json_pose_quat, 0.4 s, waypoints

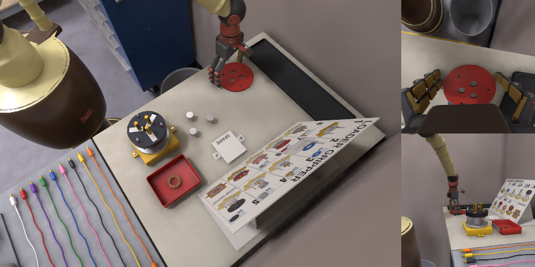R 628 385 0, 1 0 -100, 26 97 0, 132. Base. Camera 851 -189 784, -23 35 -91, 89 45 -5
{"arm": {"position": [0.628, 0.385, 0.000], "rotation": [0.003, 0.130, 0.992, 0.000], "gripper": 0.132}, "base": [0.000, 0.000, 0.000]}

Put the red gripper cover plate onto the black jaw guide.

{"arm": {"position": [0.638, 0.383, -0.001], "rotation": [0.003, 0.129, 0.992, 0.000]}}
